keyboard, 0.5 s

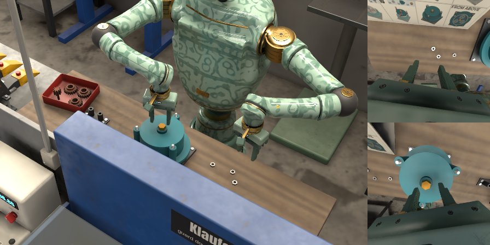R -49 1217 1222, 0 100 0, -98 0 19, 48. L 246 1223 1082, 0 100 1, -73 -1 69, 49. Base. Camera 1404, 2 71 71, 100 -3 0

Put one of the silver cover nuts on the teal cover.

R> a87 r13 w46 L> a55 f75 w51 q60 x12
